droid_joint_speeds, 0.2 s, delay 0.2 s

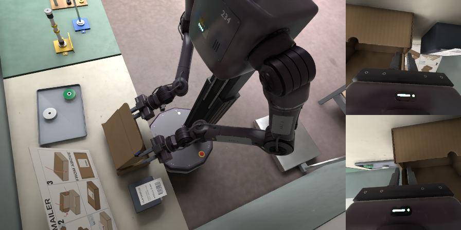R joints -16 7 -51 84 52 -14 15, 392 -48 880, 83 -7 -55, 10 99 3, 20. L joints -20 29 -42 95 33 -14 26, 408 162 880, 84 -6 -54, 6 100 -1, 20. Torso joints 931. Base. Camera 519 358 1819, -31 -32 -90, -88 45 15

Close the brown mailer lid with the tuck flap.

[-0.14, 0.06, -0.07, 0.21, 0.12, 0.01, -0.11, 0.82, -0.16, 0.09, -0.01, 0.21, 0.10, -0.01, -0.06, 0.82, 0.000, 0.000, 0.000, 0.00]
